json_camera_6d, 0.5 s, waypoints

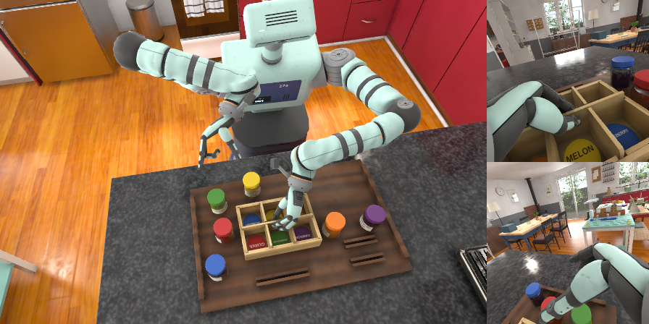R -57 1 740, 21 98 -1, -98 20 -7, 60, tips 12 -9 104, 13 88 104, 5 39 72. L 88 167 839, -51 64 58, -19 -74 65, 0, tips 15 -33 104, 19 -45 106, 5 -44 106. Base. Camera 856, -5 -55 -83
{"right": {"position": [-0.057, 0.001, 0.740], "rotation": [0.064, -0.027, -0.998, -0.977, 0.204, -0.069], "gripper": 0.060, "thumb": [0.012, -0.009, 0.104], "index": [0.013, 0.088, 0.104], "middle": [0.005, 0.039, 0.072]}, "left": {"position": [0.088, 0.167, 0.839], "rotation": [-0.836, -0.224, -0.501, -0.189, -0.739, 0.646], "gripper": 0.000, "thumb": [0.015, -0.033, 0.104], "index": [0.019, -0.045, 0.106], "middle": [0.005, -0.044, 0.106]}, "base": [0.000, 0.000, 0.000]}

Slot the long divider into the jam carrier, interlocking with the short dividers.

{"right": {"position": [-0.058, 0.001, 0.740], "rotation": [0.065, -0.025, -0.998, -0.977, 0.203, -0.068], "gripper": 0.050, "thumb": [0.012, -0.002, 0.104], "index": [0.013, 0.084, 0.105], "middle": [0.005, 0.036, 0.063]}, "left": {"position": [0.087, 0.168, 0.841], "rotation": [-0.837, -0.221, -0.500, -0.189, -0.741, 0.644], "gripper": 0.000, "thumb": [0.016, -0.037, 0.102], "index": [0.018, -0.042, 0.105], "middle": [0.005, -0.043, 0.105]}, "base": [0.000, 0.000, 0.000]}
